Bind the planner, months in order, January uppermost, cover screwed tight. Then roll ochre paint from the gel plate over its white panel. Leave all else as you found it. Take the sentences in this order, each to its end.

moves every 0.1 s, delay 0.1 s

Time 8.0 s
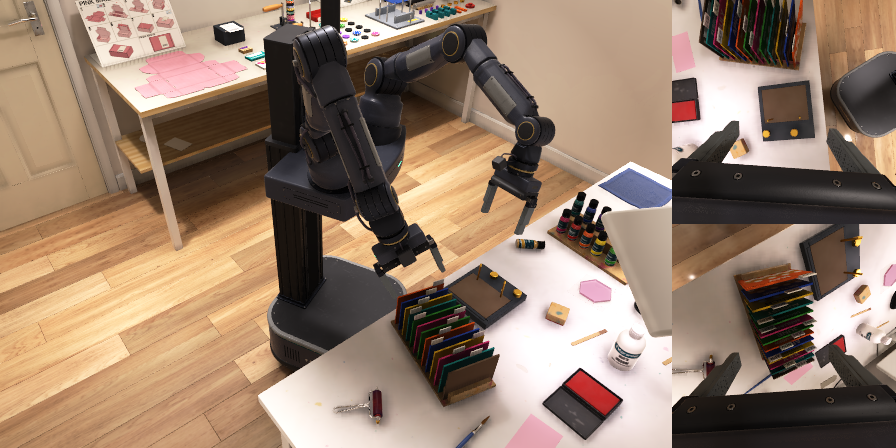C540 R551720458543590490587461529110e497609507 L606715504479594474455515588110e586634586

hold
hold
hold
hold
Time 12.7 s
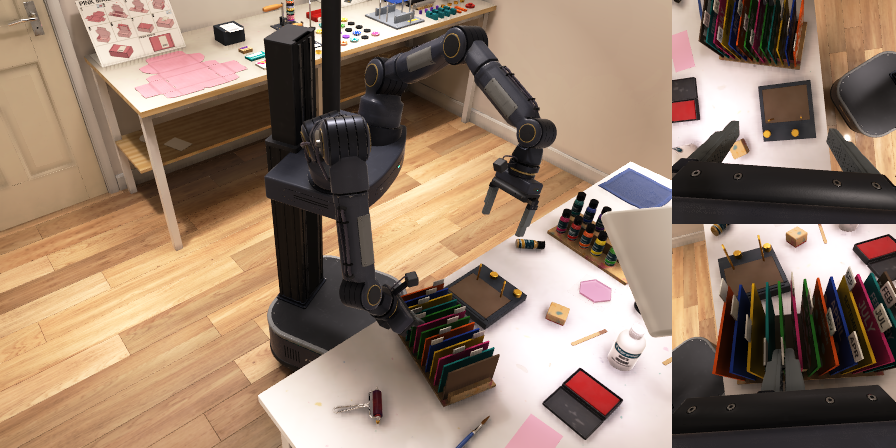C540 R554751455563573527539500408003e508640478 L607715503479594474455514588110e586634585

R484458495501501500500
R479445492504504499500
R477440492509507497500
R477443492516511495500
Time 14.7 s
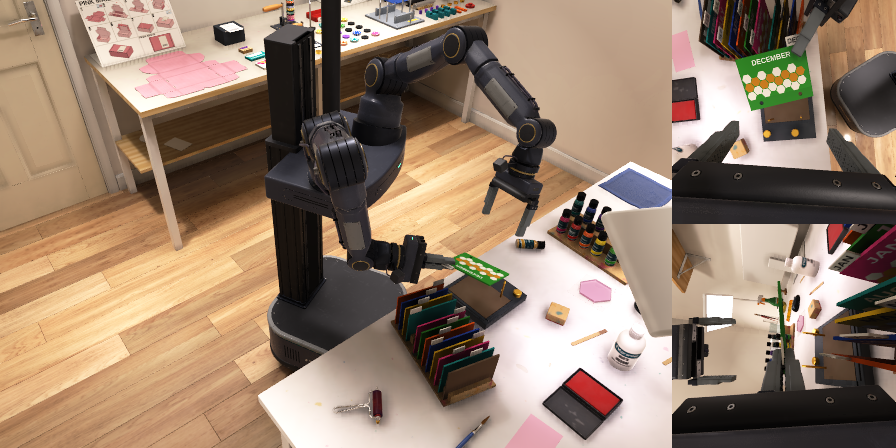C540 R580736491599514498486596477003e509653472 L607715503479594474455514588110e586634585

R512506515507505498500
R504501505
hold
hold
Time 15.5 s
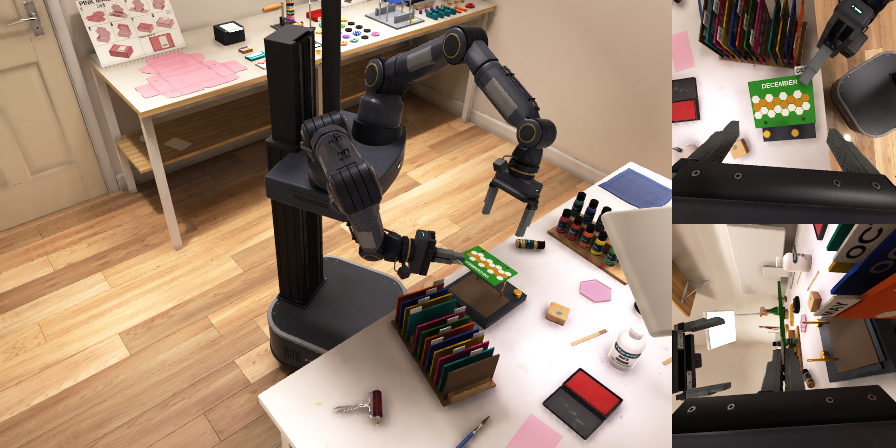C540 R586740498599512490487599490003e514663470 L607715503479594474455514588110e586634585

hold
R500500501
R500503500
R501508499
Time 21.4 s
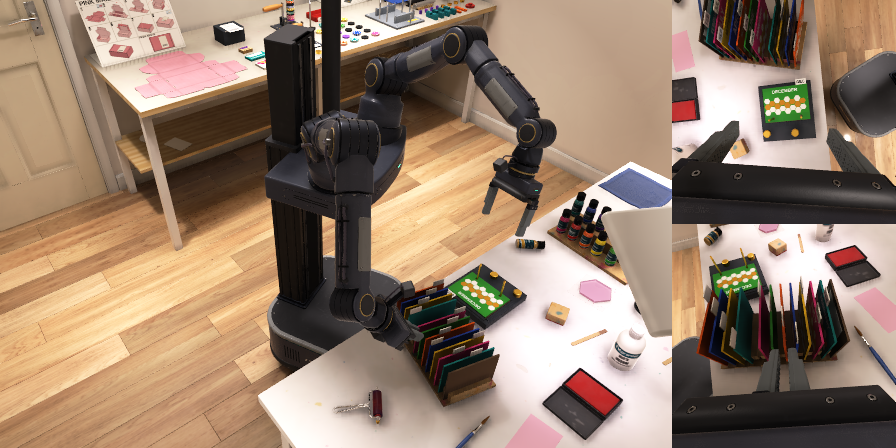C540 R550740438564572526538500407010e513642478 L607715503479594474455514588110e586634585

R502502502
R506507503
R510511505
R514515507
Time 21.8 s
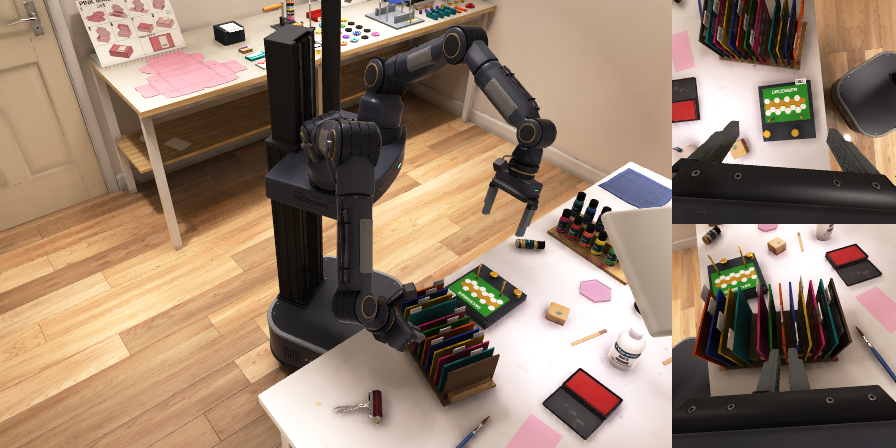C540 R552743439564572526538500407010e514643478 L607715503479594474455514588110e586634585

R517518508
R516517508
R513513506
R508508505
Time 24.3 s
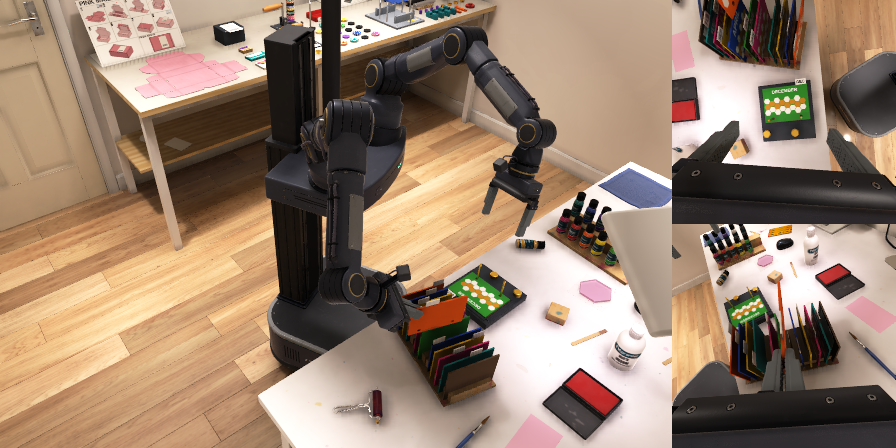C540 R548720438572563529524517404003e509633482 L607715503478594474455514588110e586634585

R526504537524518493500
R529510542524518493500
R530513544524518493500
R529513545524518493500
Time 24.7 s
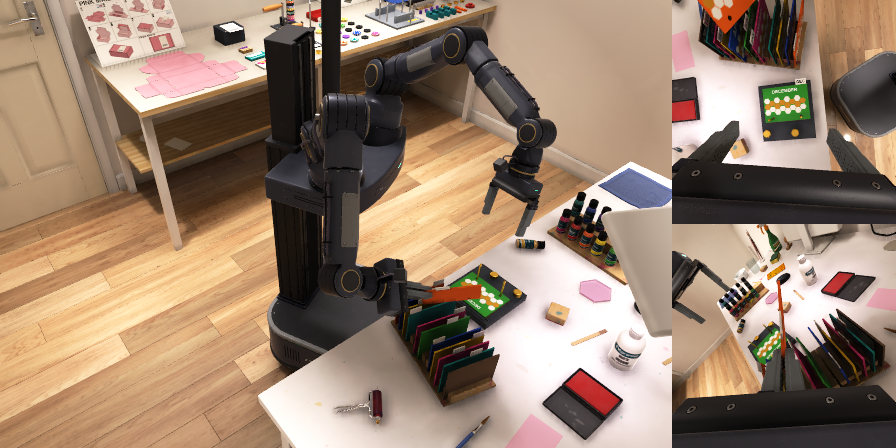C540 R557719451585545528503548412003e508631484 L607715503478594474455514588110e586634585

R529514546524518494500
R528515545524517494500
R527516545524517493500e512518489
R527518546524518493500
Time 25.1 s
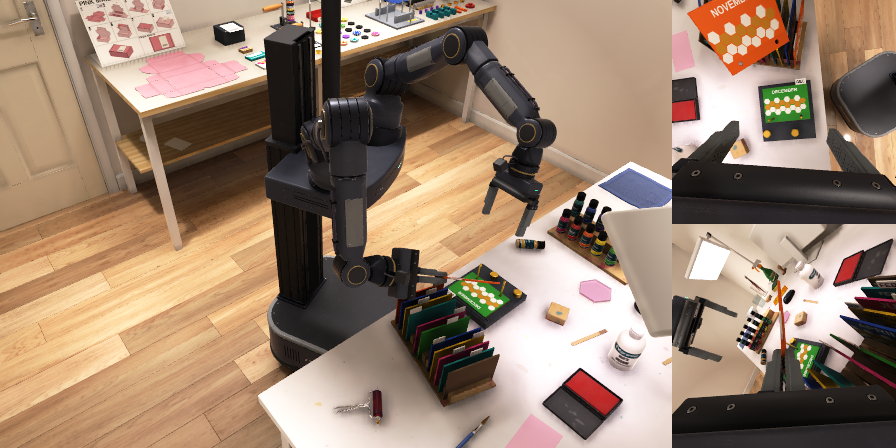C540 R569725469594529517489575435003e510634482 L607715503479594474455514588110e586634585

R527519545523518494500
R527521544523518494500
R525521540521516494500
R522519535519514495500
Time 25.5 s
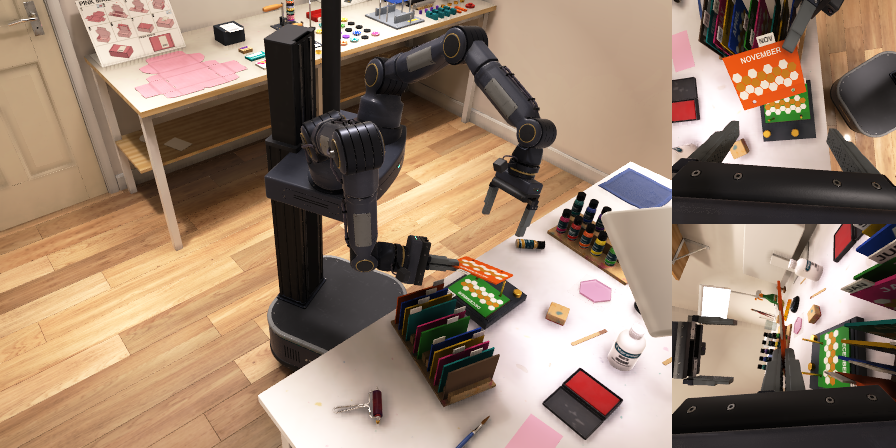C540 R581734487599517500484593467003e516646476 L607715503479594474455514588110e586634585

R514512522512509497500
R507507514507505498500
R502502506
hold
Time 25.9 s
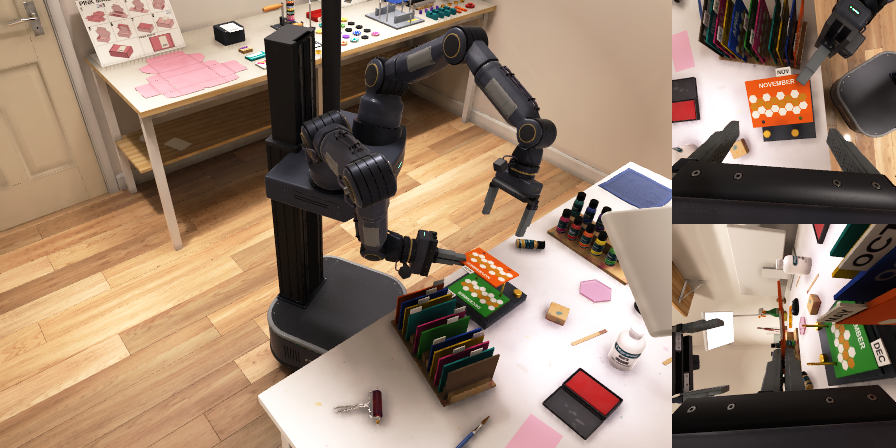C540 R587740497598513489486598489003e522661473 L607715503479594474455514588110e586634585

hold
hold
R499501501
R499503500500501500500
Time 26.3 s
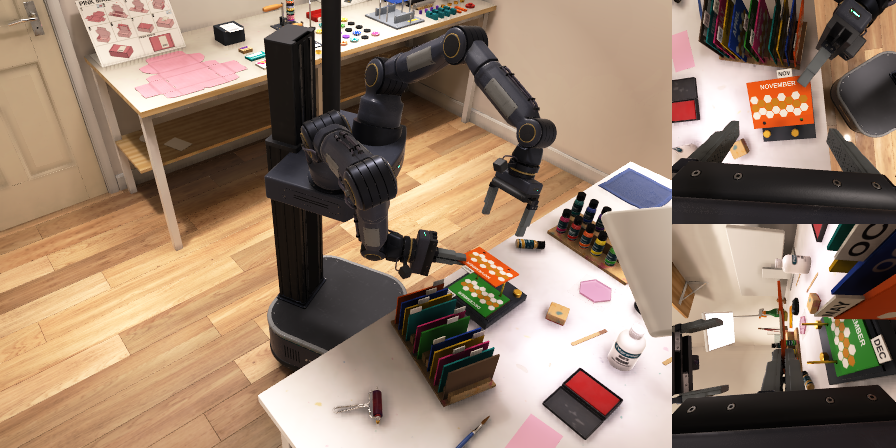C540 R587740497598513489486598489003e522662473 L607715503479594474455514588110e586634585

R499508500
R499512501
R499516501e506519499
R499516501
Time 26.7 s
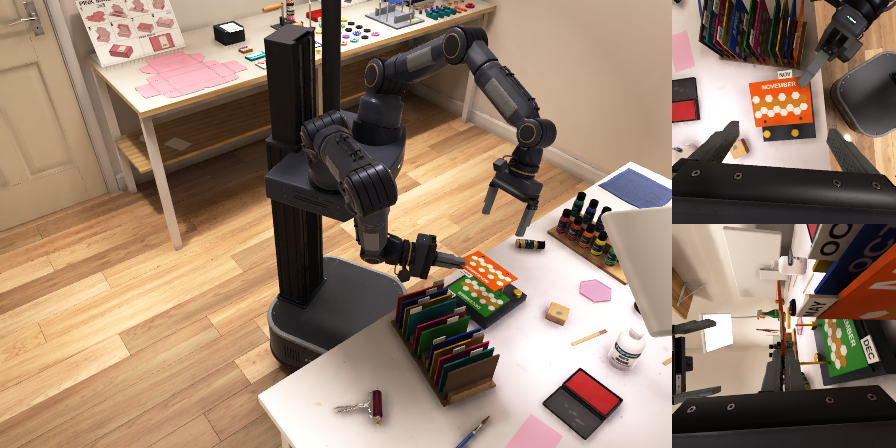C540 R587744497598513488486598489003e522665472 L607715503479594474455514588110e586634585

R500514501
R500512501
R500508501
R499505501
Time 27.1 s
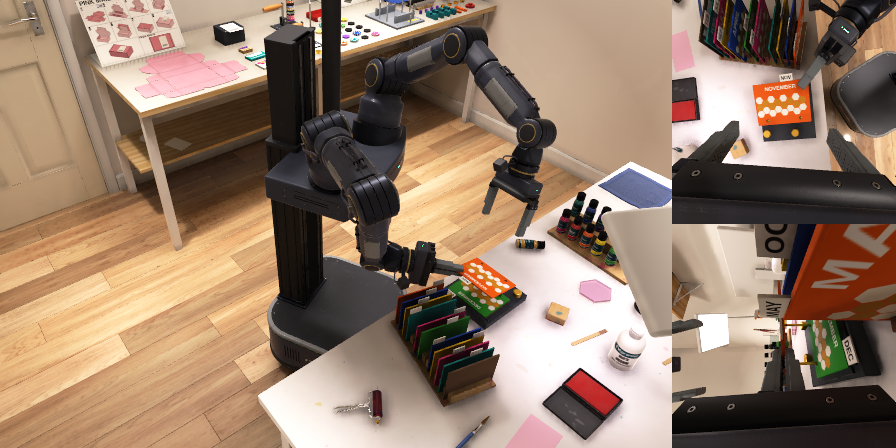C540 R587750497598513488486598489003e524671471 L607715503479594474455514588110e586634585

hold
hold
hold
R500501501
R500504502
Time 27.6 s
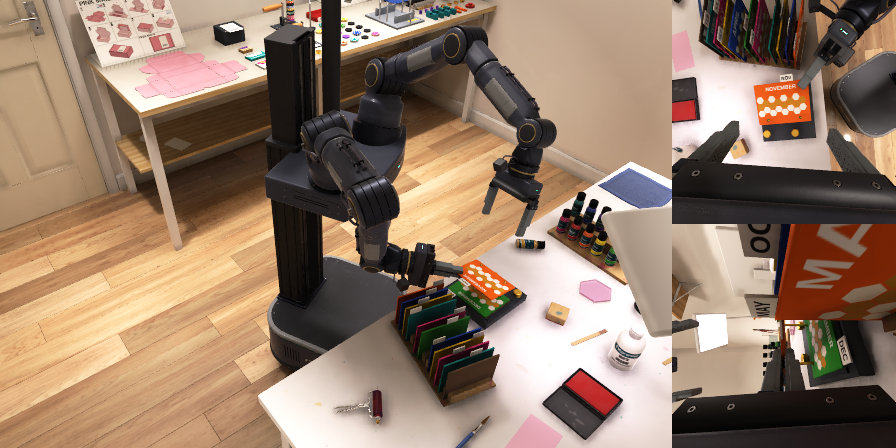C540 R587751497598513488486598489003e524673471 L607715503479594474455514588110e586634585

R500509502
R500514501
R499517501
R499517501
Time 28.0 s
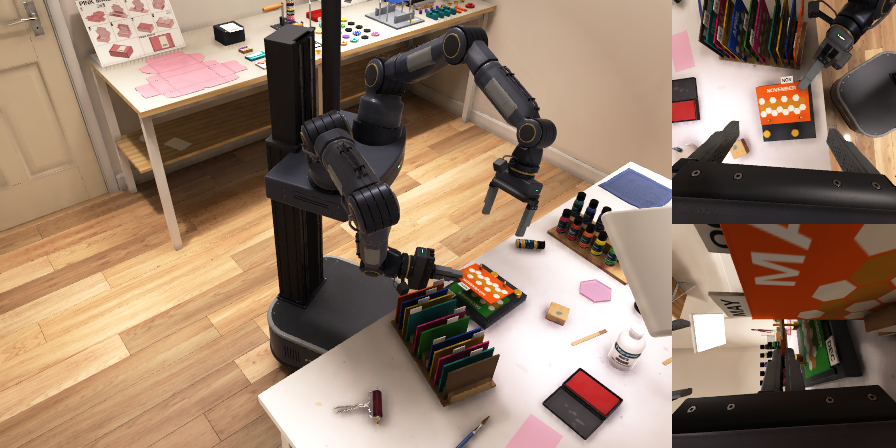C540 R587756497598513488486598489003e524677471 L607715503479594474455514588110e586634585

R499512501
R500507501500500500510
R500502501500500500507
hold
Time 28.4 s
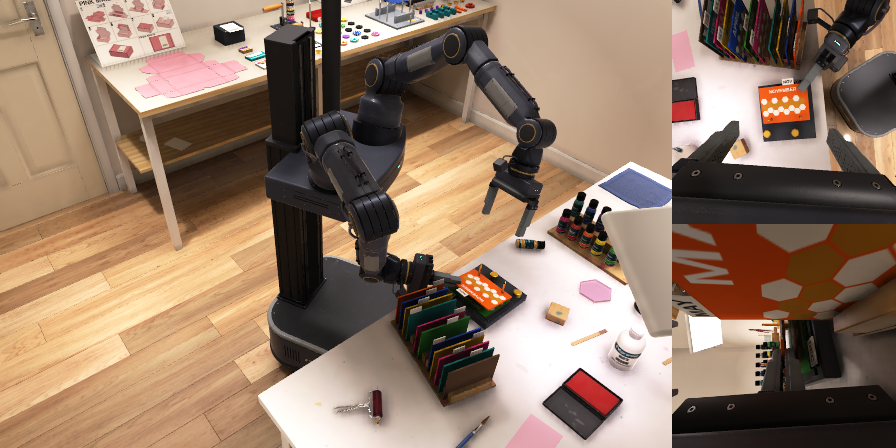C540 R587761497598513488486598490003e524682471 L607715503479594474455514588110e586634585

hold
hold
R497499502
R492499503
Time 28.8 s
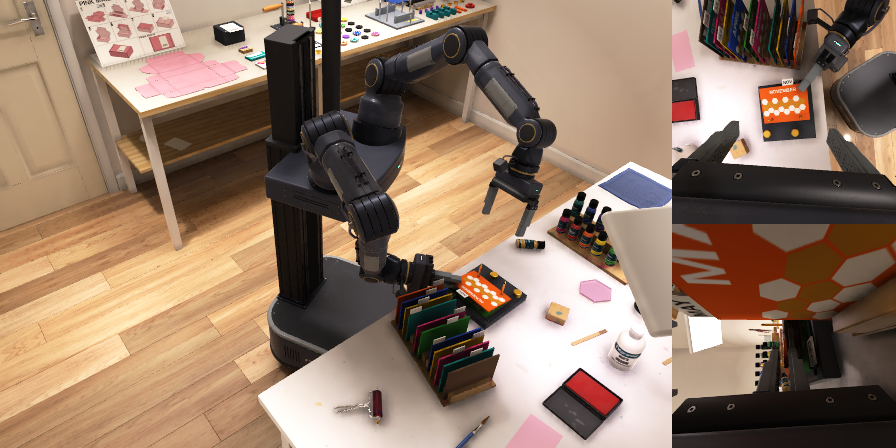C540 R587761497598513488486598490010e524683471 L607715503479594474455514588110e586634585

R482497504e494500498
R474496505e490500497
R467495505e485501496
R466494505e485500496
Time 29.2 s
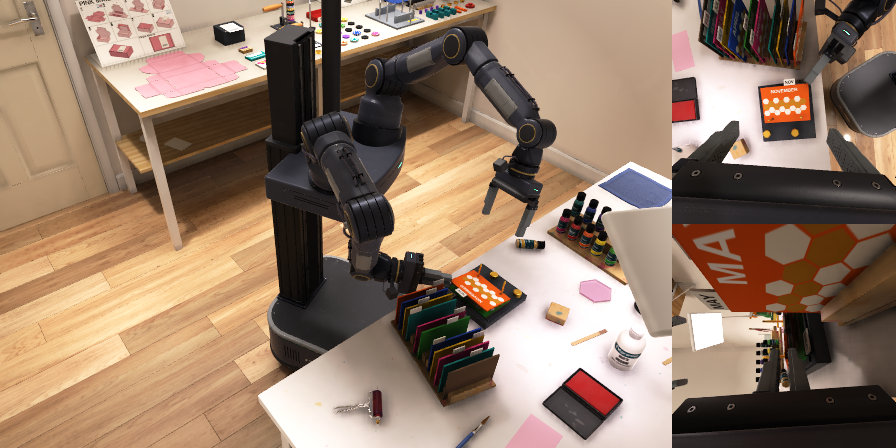C540 R579760498598513488485598490010e522683470 L607715503479594474455514588110e586635585

R472495503498499500500e487497496
R481494500495497501500
R485492495490493502500
R486487491485489503500
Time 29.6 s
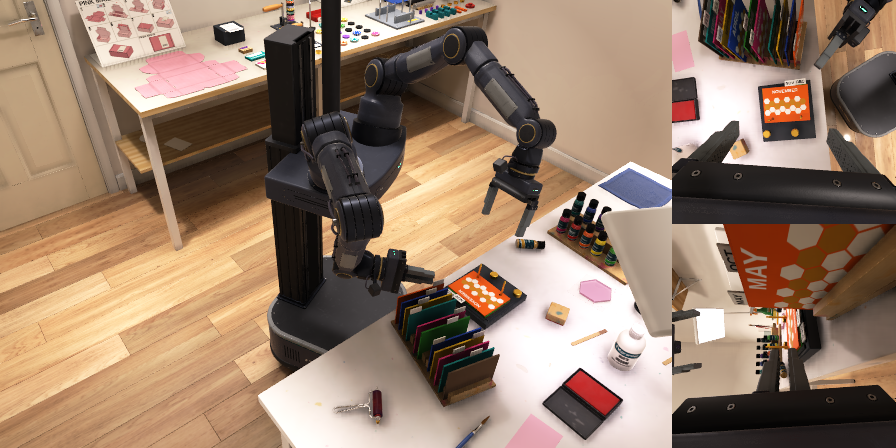C540 R569758499599514490485598485010e516682469 L607715503478594474455514588110e586635585

R484484488481486504500
R483481486479484505500
R482480484477483506500
R483479483477483506500
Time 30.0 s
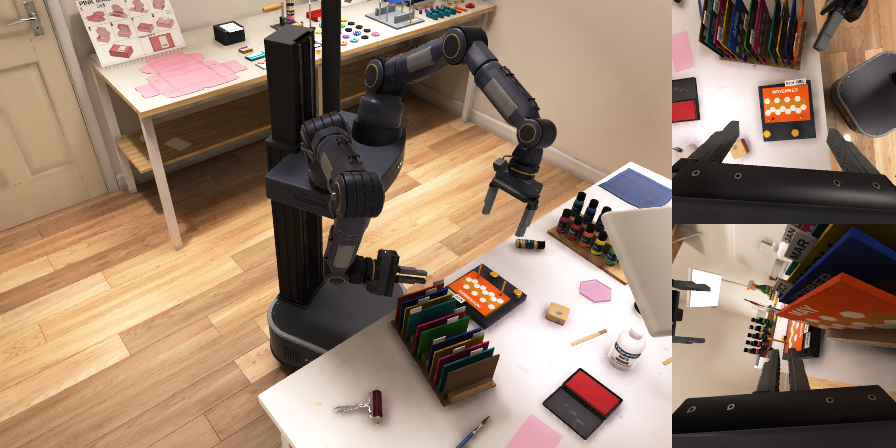C540 R562751493598519506485589456010e516667470 L607715503479594474455514588110e586634585

R482479482477483506500e503458513
R483480482477483505500e503462514
R483481482477483505500e502466515
R484483481477484505500
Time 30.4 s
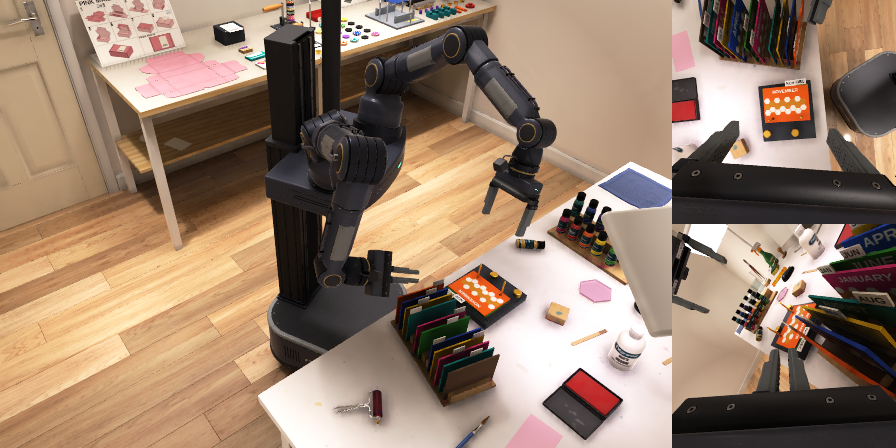C540 R555743485593532521493568427010e517650475 L607715503479594474455514588110e586634585

R484485481477484506500
R484488481477483506500
R484492481477483506500
R484495481478483505500
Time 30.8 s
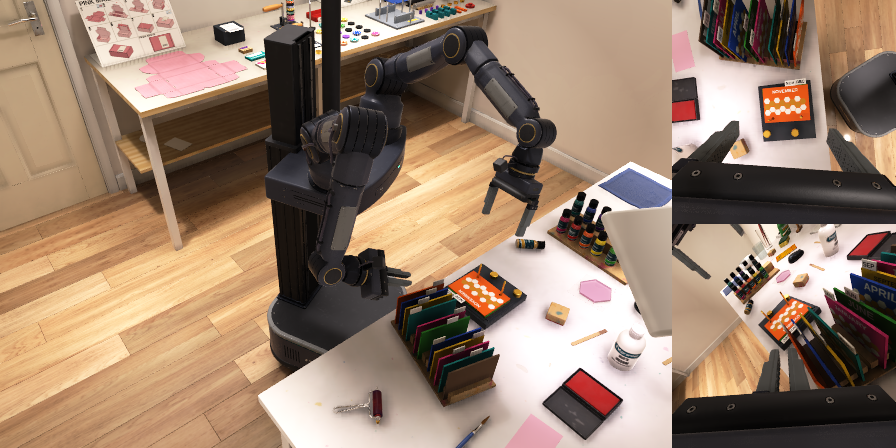C540 R548738477583547529508541409010e516637481 L607715503479594474455514588110e586634585

R483499480477483505500
R484504481478484506500
R486508484480486505500
R489509487483488504500
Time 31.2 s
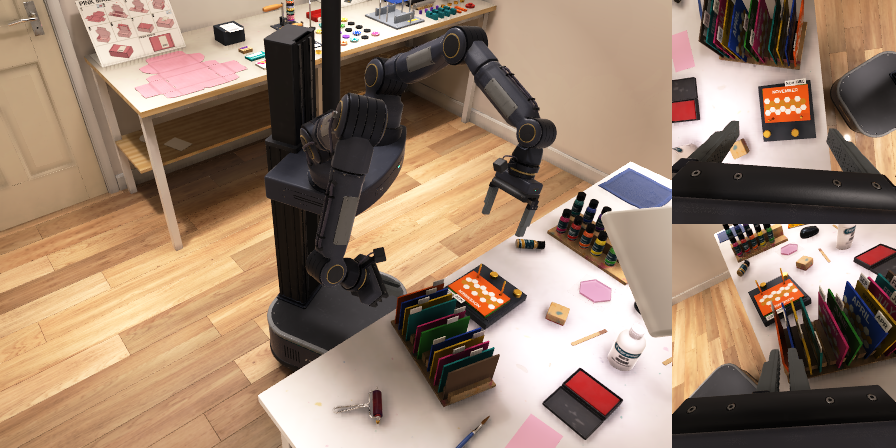C540 R542738468572563530528512405010e516633485 L607715503479594474455514588110e586634585

R491507492489492503500
R495504496494496502500
hold
hold
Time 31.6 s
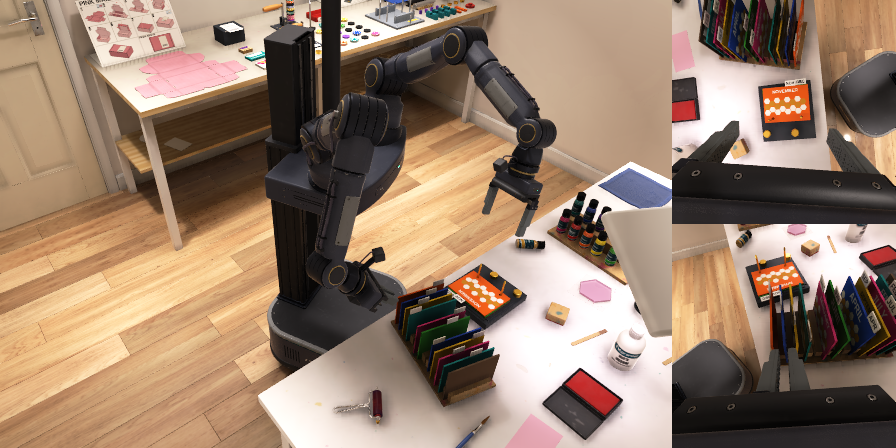C540 R539741465566570527538500407010e517632485 L607715503479594474455514588110e586634585

hold
R502500502
R505503503
R511510506500499500500
R516515508
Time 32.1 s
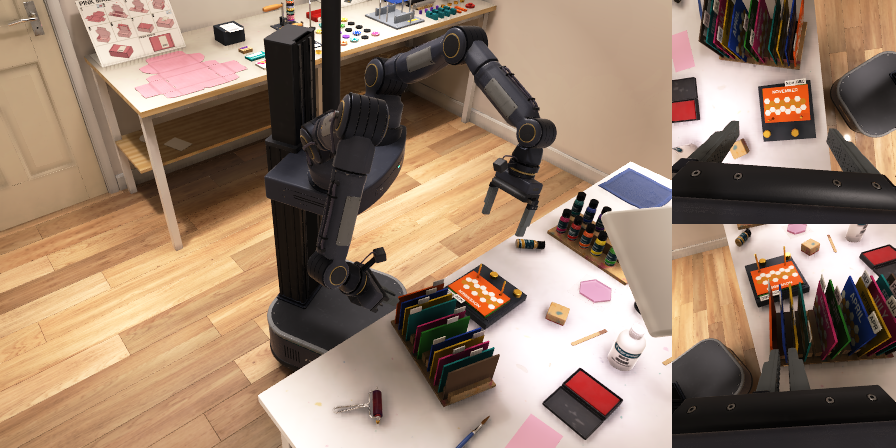C540 R540742465566570527538500407010e517633485 L607715503479594474455514588110e586634585

R519519509e515514495
R518518509
R513513507
R507506504
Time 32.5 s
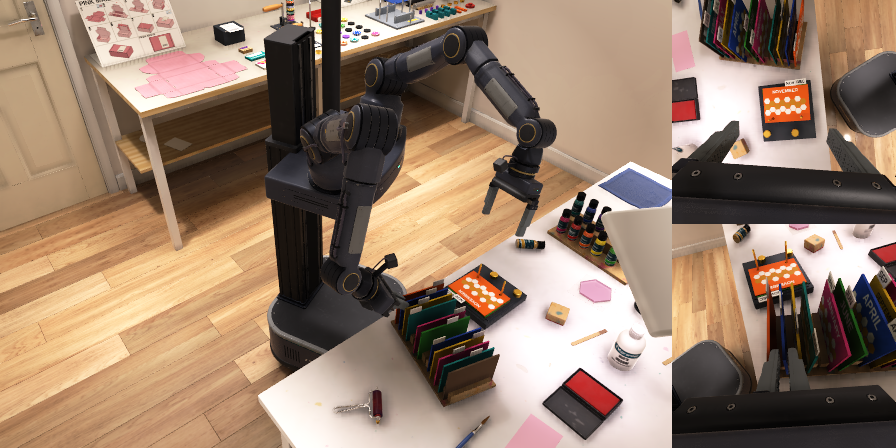C540 R547749468566570528539500408010e522638483 L607715503479594474455514588110e586634585

R503502502
R500500501500500500490
hold
R499499501
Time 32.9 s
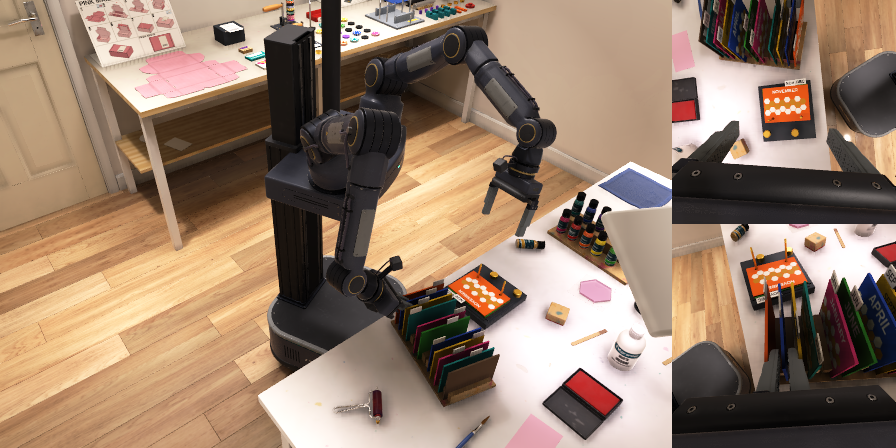C540 R549751469566570528539500408010e523639482 L607715503479594474455514588110e586634585

hold
hold
hold
hold
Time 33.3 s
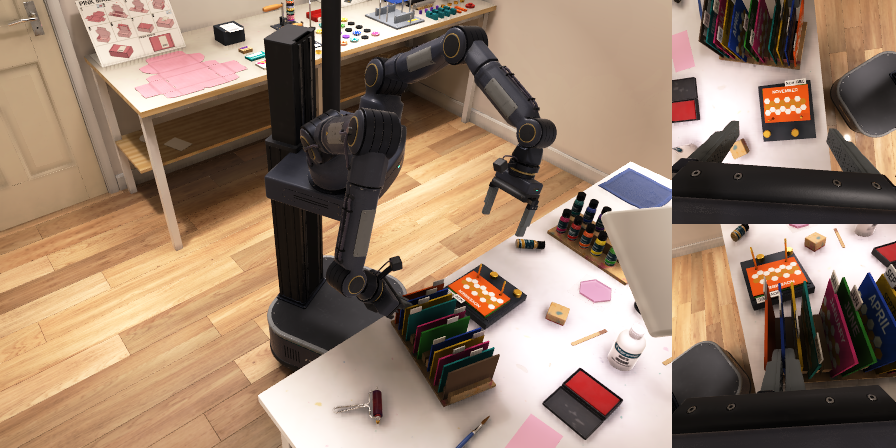C540 R549751469566570528539500408003e523639482 L607715503479594474455514588110e586634585

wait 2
R498495501
R496489500
R490474497
R484459495501501499500
R479446493505504498500
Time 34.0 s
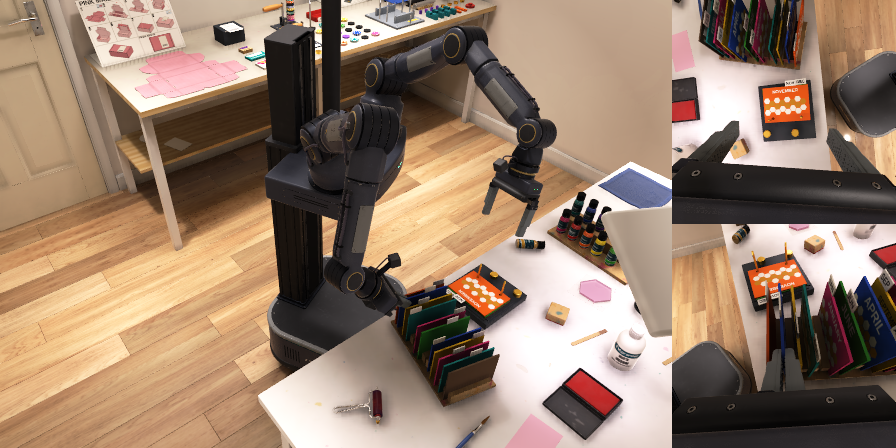C540 R547747468566570528539500408003e521635484 L607715503478594474455514588110e586634585

R477440492509507497500
R478441492515511496500
R483453496520515494500e486491505
R497472503524517493500
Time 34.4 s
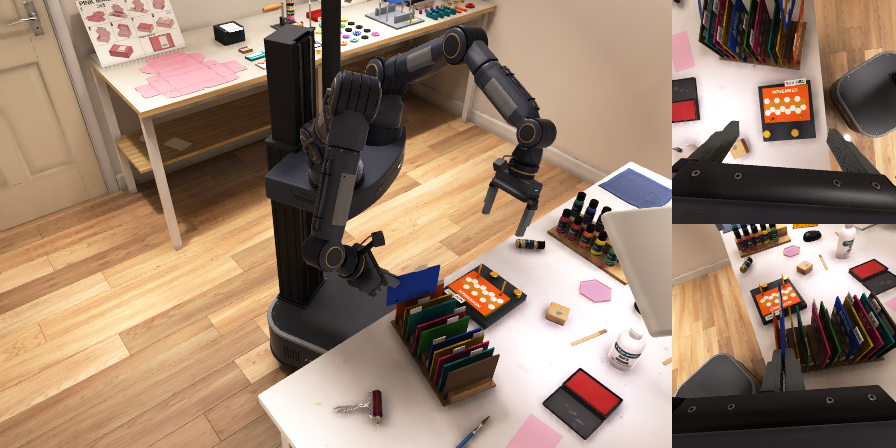C540 R538724465571564529530510405003e512623491 L607715503479594474455514588110e586634585

R511490510525518493500
R526506519525518493500
R534514525525519493500
R538517528524518494500
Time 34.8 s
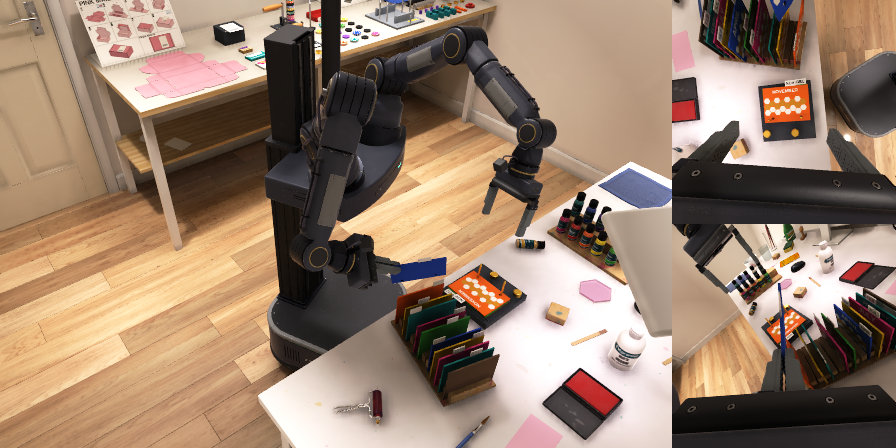C540 R542718468584547529509541409003e511625489 L607715503479594474455514588110e586634585

R538517527523518494500
R539517527524518494500
R539518527524518493500
R539518527524518493500e520530486
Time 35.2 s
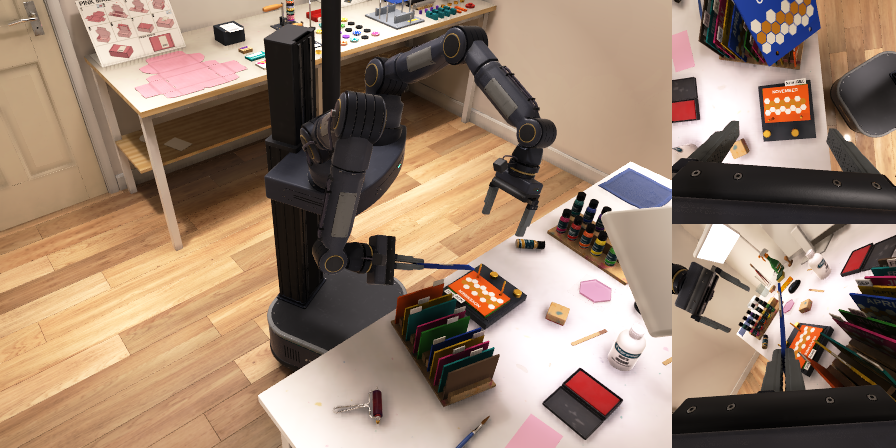C540 R558726478594530519492569428003e516633484 L607715503479594474455514588110e586634585

R539517527524518494500e522533488
R539517527523518494500e522535489
R539518527523518494500e522539490
R535517524522516494500e521539492
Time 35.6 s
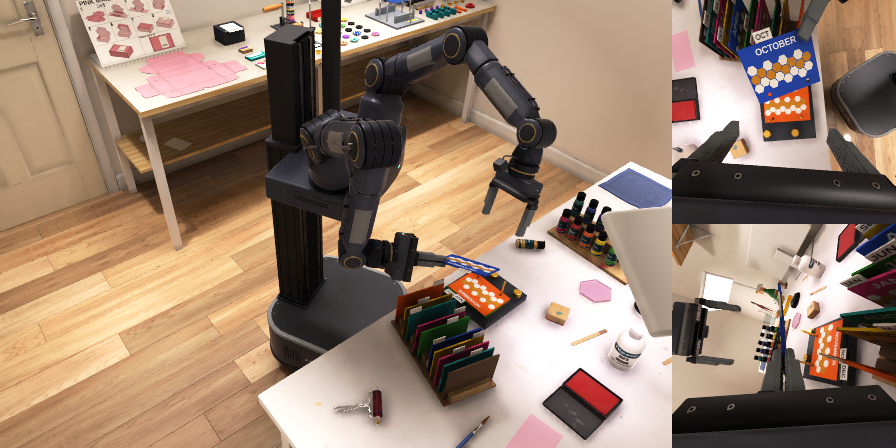C540 R574733489598518502485590459003e525646479 L607715503479594474455514588110e586634585

R529514520518513495500
R520509514512510496500
R510504508506505498500
R503500503503502499500
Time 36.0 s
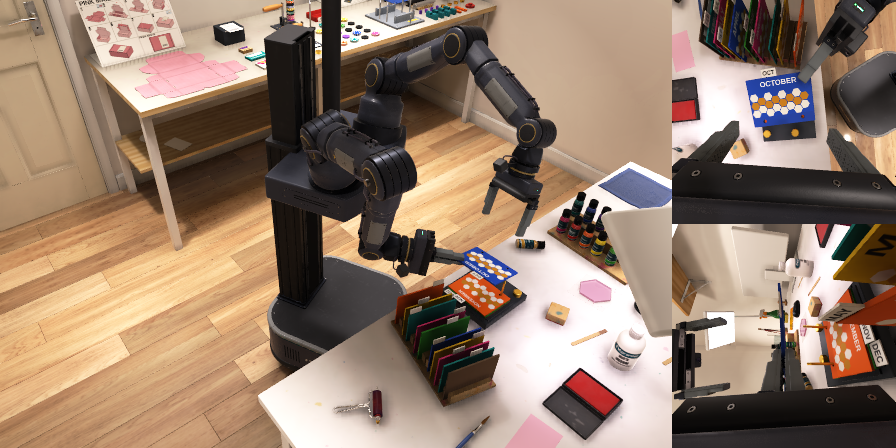C540 R587740497598512486486598487003e532660477 L607715503479594474455514588110e586634585

R501499502501500500500
hold
hold
R499500500
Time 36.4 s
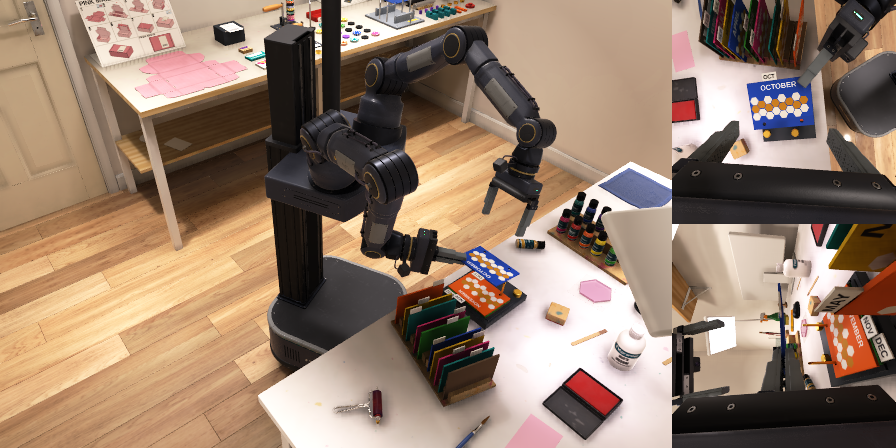C540 R588740498598512485486599490003e532661477 L607715503479594474455514588110e586634585

R499503500
R498507500
R498511500
R498515500
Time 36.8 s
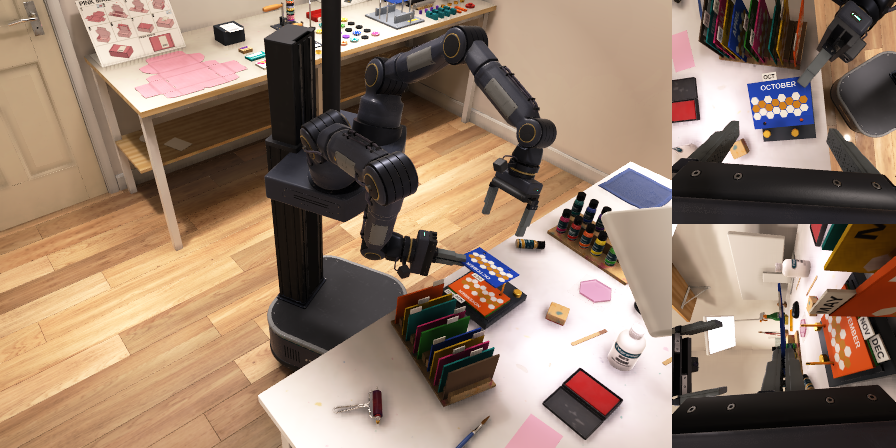C540 R587741497598512485486599490003e532662476 L607715503479594474455514588110e586634585

R499517500
R499516501500501500500
R500515501
R500516502e506519501
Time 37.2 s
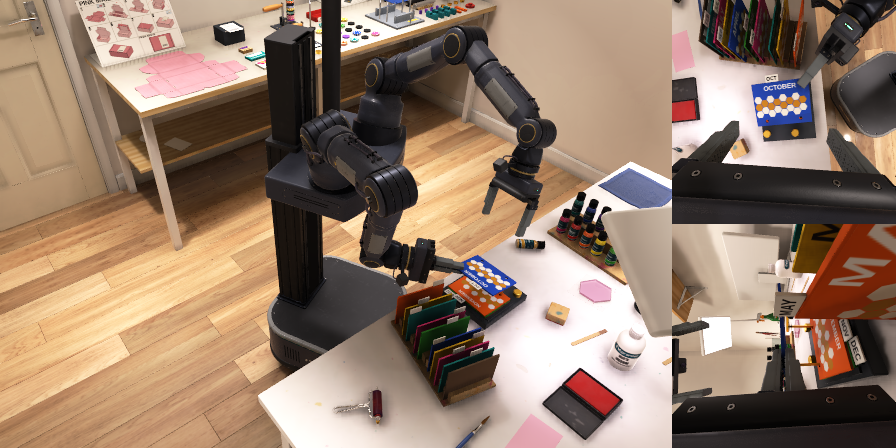C540 R587748497598512485486599490003e533669475 L607715503479594474455514588110e586634585

R500518501
R499518501
R499517501
R499515501
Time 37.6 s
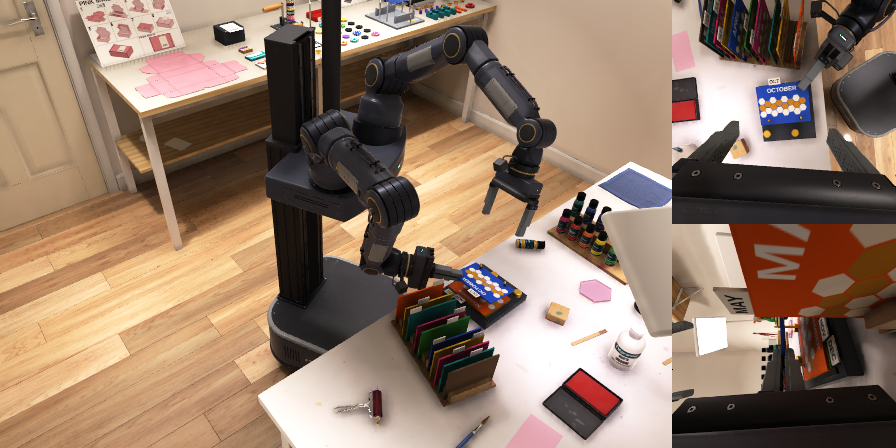C540 R587755497598512485486599490003e534677475 L607715503479594474455514588110e586634585

R500511501
R500506501
R500503501499500500510
R499501501499500500507
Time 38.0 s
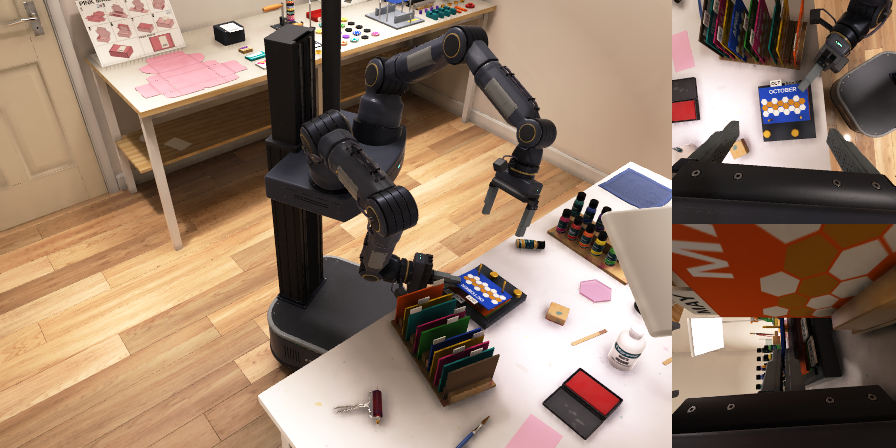C540 R587761497598512485486599490003e534682475 L607715503479594474455514588110e586634585

hold
hold
hold
R497498502
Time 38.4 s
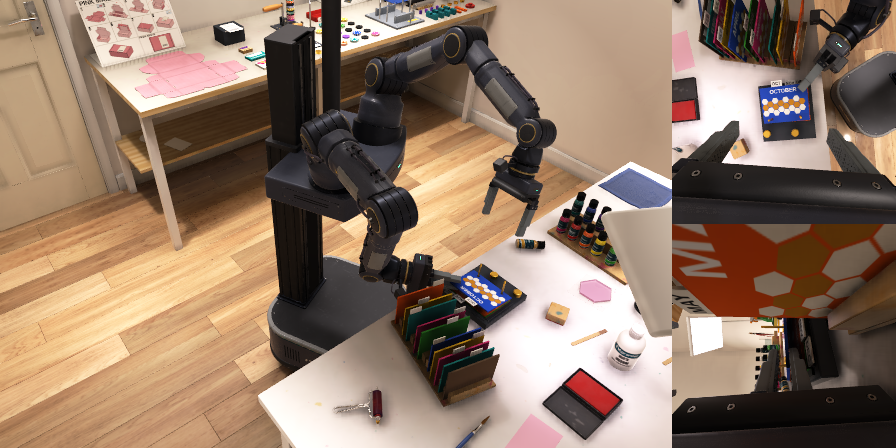C540 R587761497598512484486598489013e534683475 L607715503479594474455514588110e586634585

R493497503
R482497504
R473496504e491502496
R467495506e489505496
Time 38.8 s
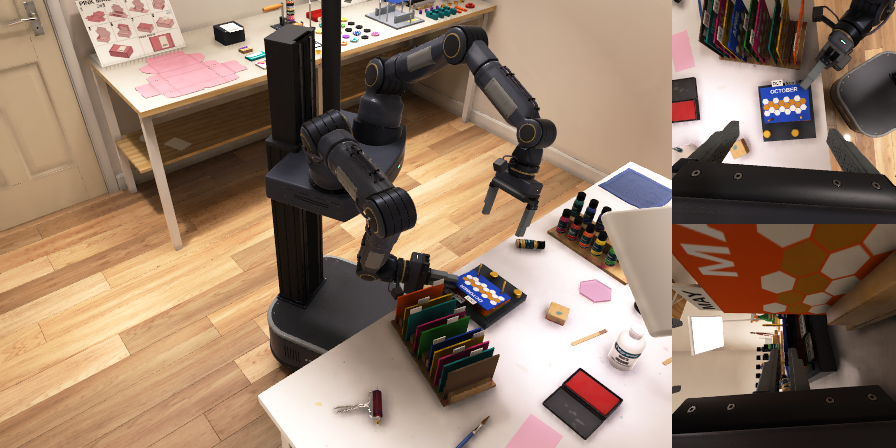C540 R584761498598512484486598489010e533683474 L607715503478594474455514588110e586634585

R468494506e485503494
R473492503498498500500e480497492
R480486497495496501500e478484492 Le501502499
R481476489490492503500
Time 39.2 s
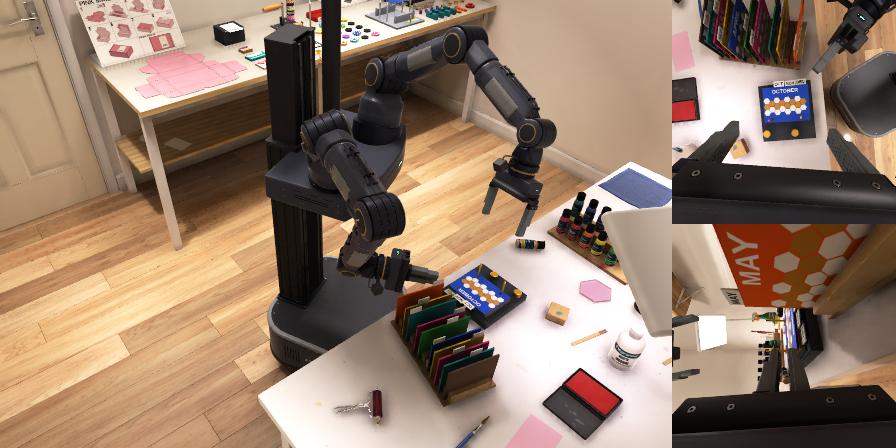C540 R571758499598512485486598488010e527683472 L607715503479594474455514588110e586634585

R481465481485488504500
R480460473480484506500
R482463469478483507500
R484468465477483507500
